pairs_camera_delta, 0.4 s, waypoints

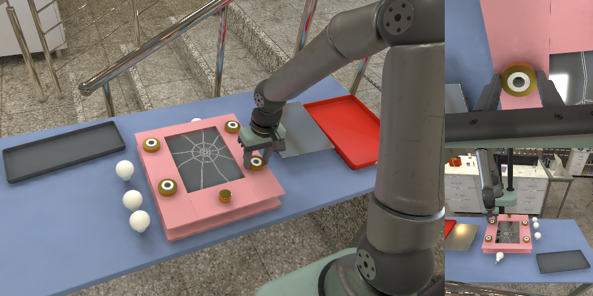R 92 37 937, -8 70 71, -92 22 -32, 47. Base. Camera 1626, 8 -70 -71

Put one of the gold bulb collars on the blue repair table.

position x=+1 y=-8 z=-7 grip=-10 | base forward=+0 left=+0 turn_left=+0.0
